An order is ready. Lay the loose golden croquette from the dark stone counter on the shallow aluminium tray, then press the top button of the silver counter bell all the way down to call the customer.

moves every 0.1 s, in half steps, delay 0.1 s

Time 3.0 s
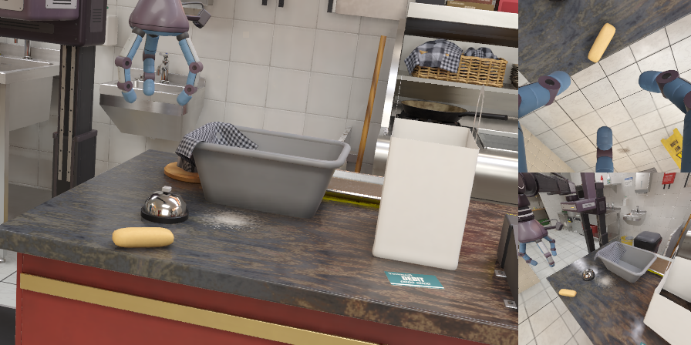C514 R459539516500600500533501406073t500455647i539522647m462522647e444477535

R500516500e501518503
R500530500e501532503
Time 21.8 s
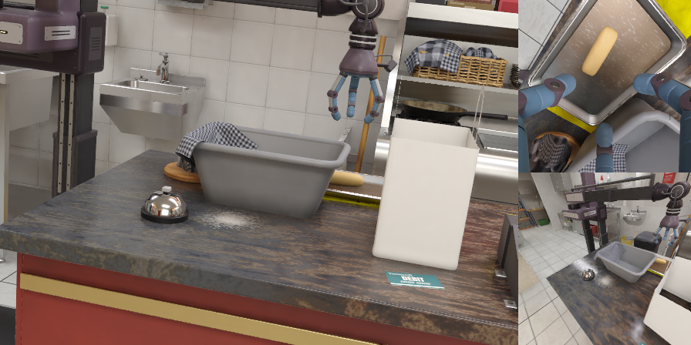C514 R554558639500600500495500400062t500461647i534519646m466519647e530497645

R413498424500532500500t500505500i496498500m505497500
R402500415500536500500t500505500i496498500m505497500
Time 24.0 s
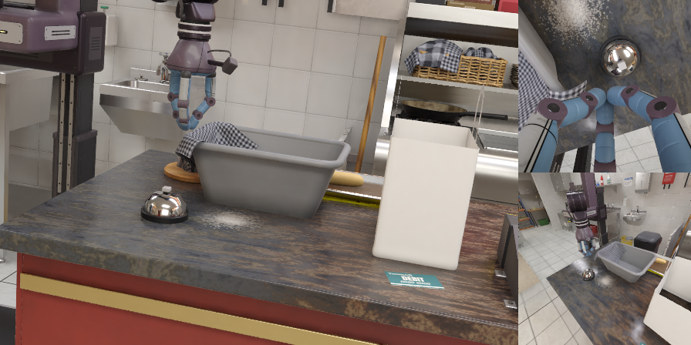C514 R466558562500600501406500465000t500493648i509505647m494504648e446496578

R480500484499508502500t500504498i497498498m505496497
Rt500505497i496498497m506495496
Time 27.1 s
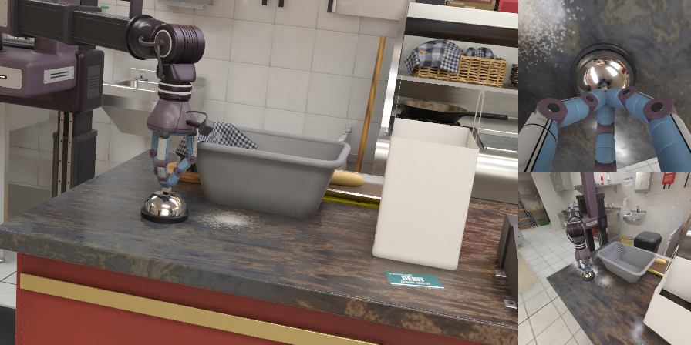C514 R462585559499600500405499470000t500493647i508504646m494505647e444523576

R500512500
R500514500
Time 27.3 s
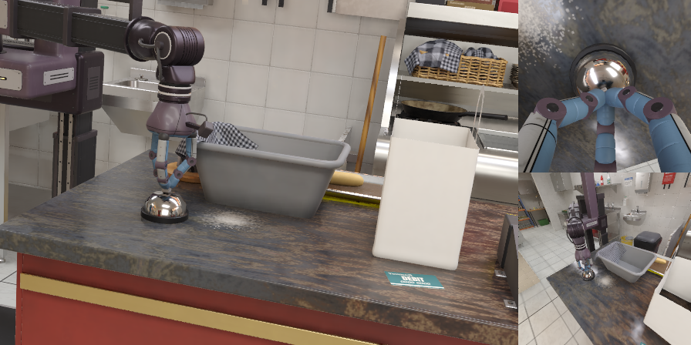C514 R462586559499600500405500470000t500493647i508504646m495505647e444524576

R500514500
R501500498e500498500
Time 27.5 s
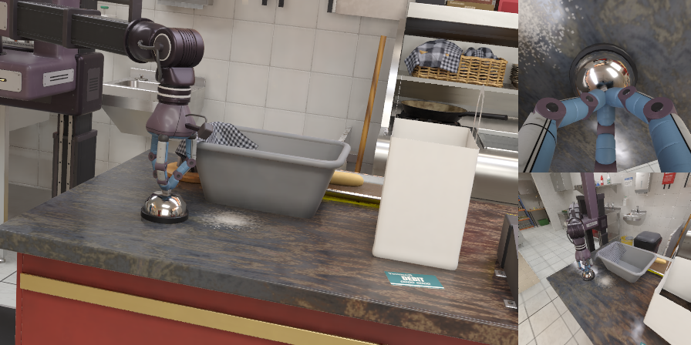C514 R462586559500600500405500470000t500494645i508504646m496505646e444525576

Rt500502499m503498499
hold
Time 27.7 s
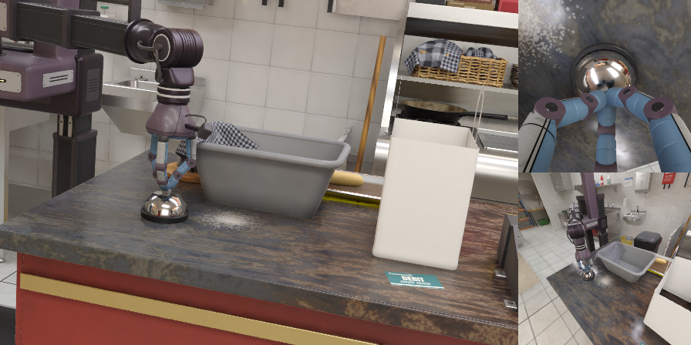C514 R462586559500600500405500470000t500494645i508504646m496505645e444526576

hold
Rt500502499
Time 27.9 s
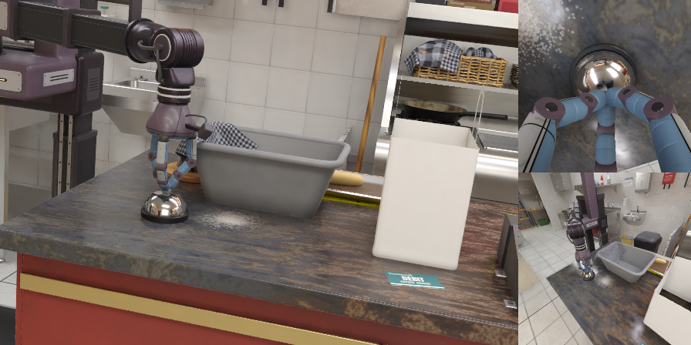C514 R462586559499600500405500470000t500493646i508504646m495505646e444525576

R501496498t500505497i492496496m507496496
R501486498t500506497e500486500
R500470500m508495496e500470500
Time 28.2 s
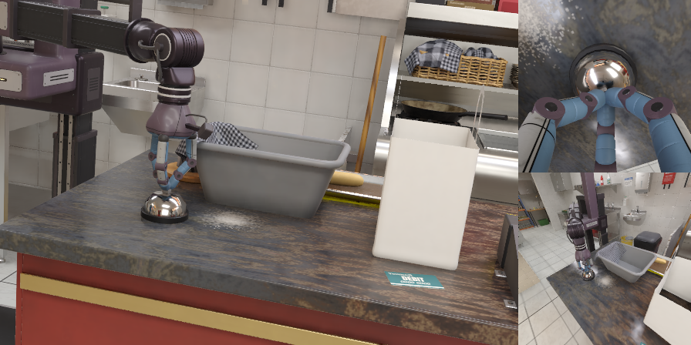C514 R462586559499600500405500470000t500493646i508504646m495505646e444525576

R500452500e500456500
R500434500t500507498e500446500
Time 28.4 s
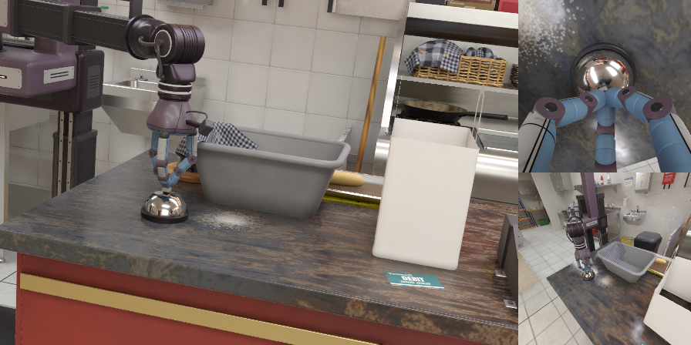C514 R462584559499600500405500470000t500493646i507504646m495505646e444523576

R500426500m508494496e500442500
R500428500e500440500
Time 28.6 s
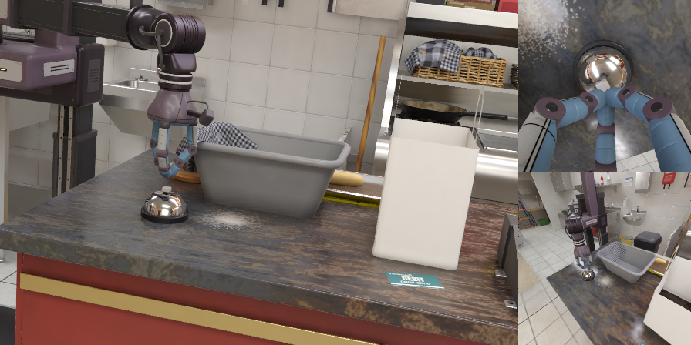C514 R462579559499600500405500470000t500494646i508504646m495505646e444519576

R500426500t500507497e500440500
R500428500e500440500
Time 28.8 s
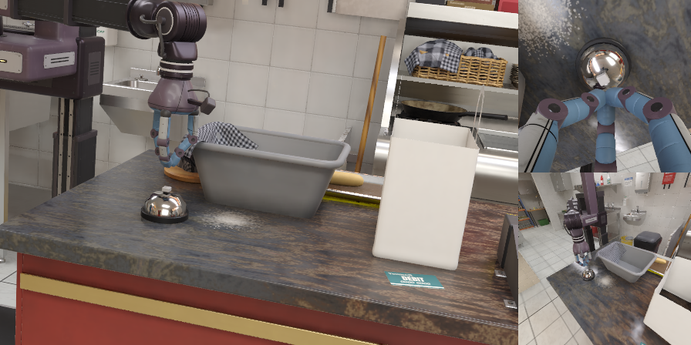C514 R462573559499600500405499470000t500494647i508504647m495505647e444511576

R500434500t500506497i494497497m507495496e500442500
R500448500t500505498i495498498m505496497e500450500
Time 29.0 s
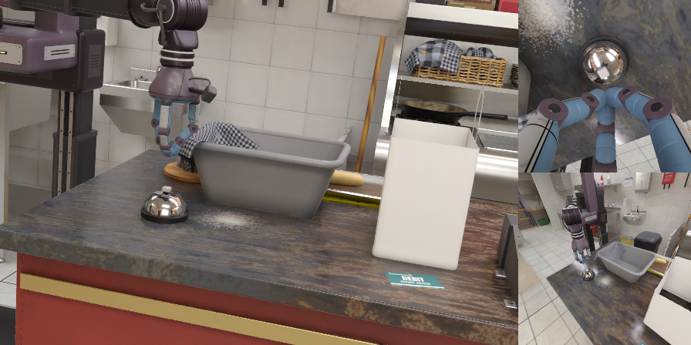C514 R462569559499600500405499470000t500494647i508504647m495505647e444509576

hold
Rt500504498
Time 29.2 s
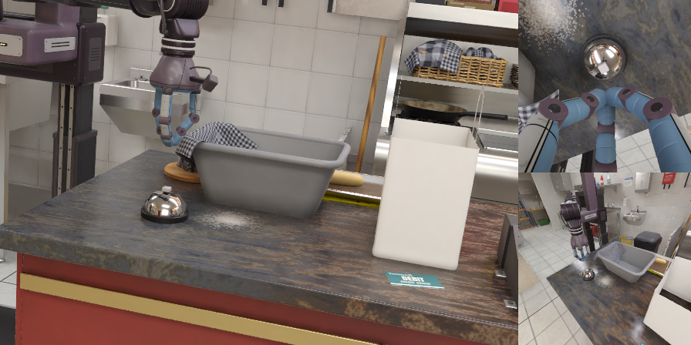C514 R462564559499600500405499470000t500494647i508504647m495505647e444504576

hold
hold
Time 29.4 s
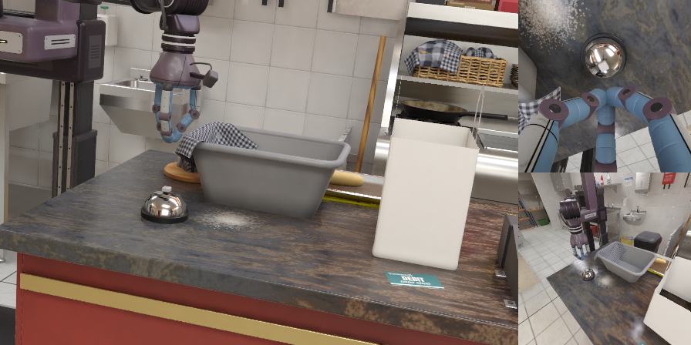C514 R462564559499600500405499470000t500494647i508504647m495505647e444502576

Rt500502498i497498498m503497498
Rt500488501i508505500m490505501
Rt500471501i523514501m473514501
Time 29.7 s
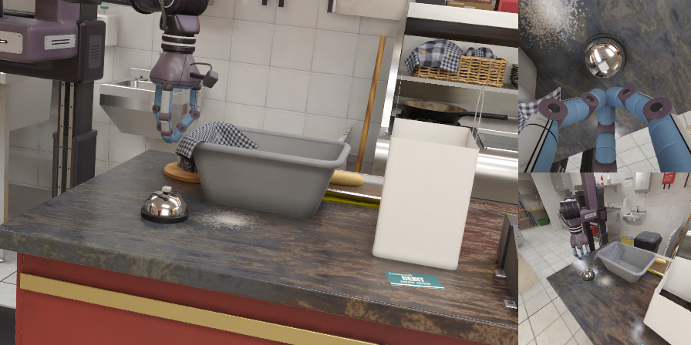C514 R462564559499600500405500470000t500493647i508504647m495505647e444502576

Rt500462500i528517500m467519500
Rt500472499i525515500m473515499
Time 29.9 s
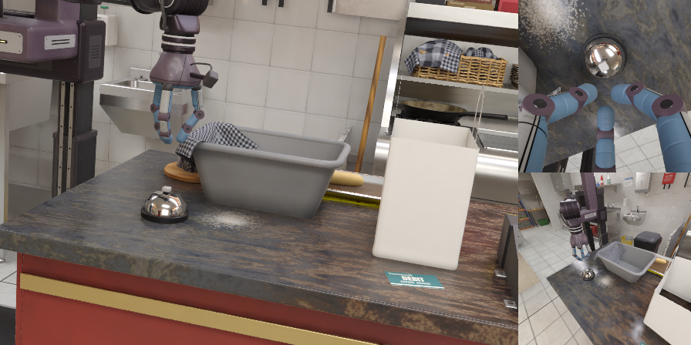C514 R462564559499600500405499470029t500476648i519511648m481512648e444502576

Rt500485498
Ri507504499
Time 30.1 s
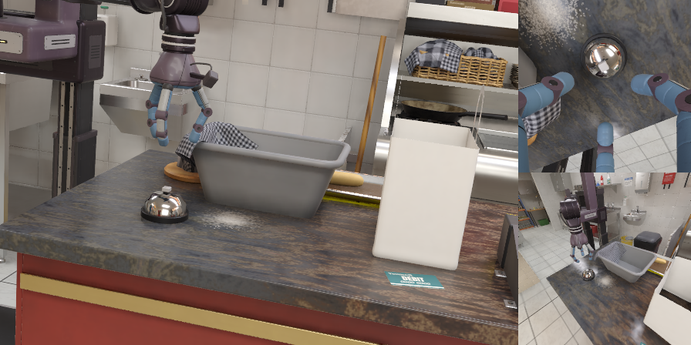C514 R462564559499600500405499470067t500457647i535520647m464522648e444502576

hold
Rm499500500
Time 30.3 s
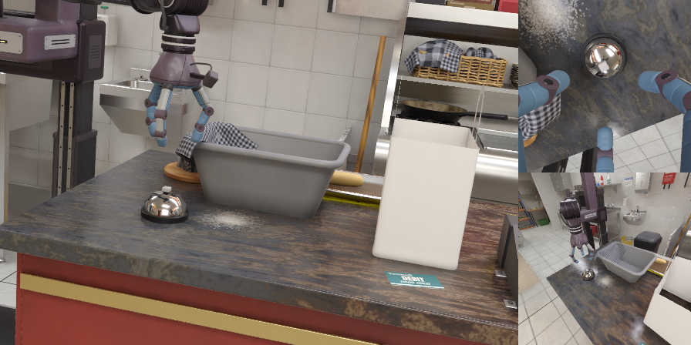C514 R462564559499600500405499470074t500454646i538522647m461523647e444502576

Rt500501500m500499500
hold
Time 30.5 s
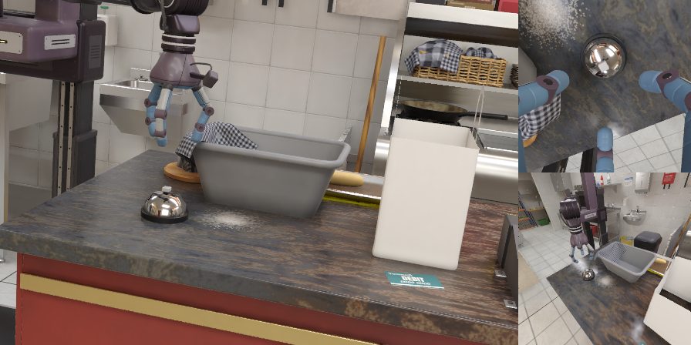C514 R462564559499600500405499470075t500454646i539522647m461523647e444502576

hold
hold
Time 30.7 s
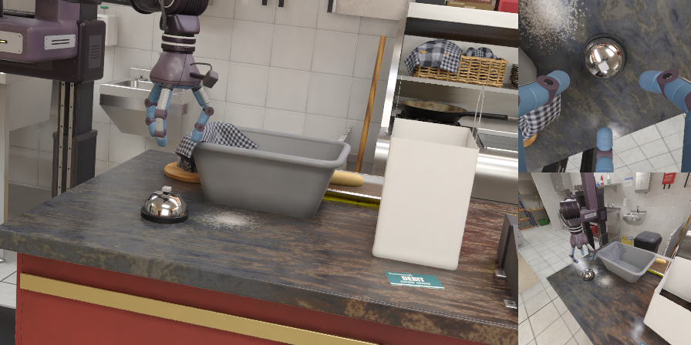C514 R462564559499600500405499470074t500455646i539523647m461523647e444502576

hold
hold
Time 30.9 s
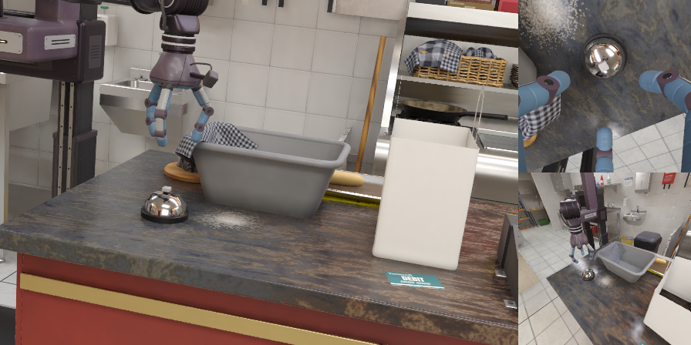C514 R462564559499600500405499470074t500455646i539523647m461523647e444502576

done
